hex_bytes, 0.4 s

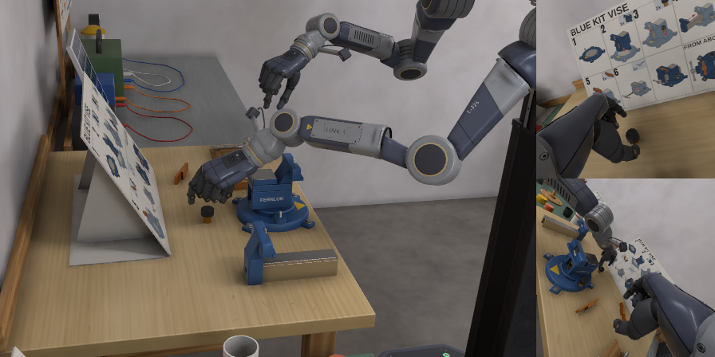R 35 501 1513, -31 94 -15, -57 -30 -77, 26, tips 15 18 124, 15 75 126, 6 44 74, -10 40 66, -22 39 60. L -103 634 1255, -30 93 19, 86 18 48, 38, tips 15 -11 125, 15 -83 126, 6 -44 74, -10 -40 66, -22 -39 60. Base. Camera 692, 2 42 91, 100 -4 0

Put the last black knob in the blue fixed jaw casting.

800800800800800800B968008008008008008008008008008008008008008008007B28318EF800800800ADF7FF7CD80080184D800800800800800800800800800800800800800
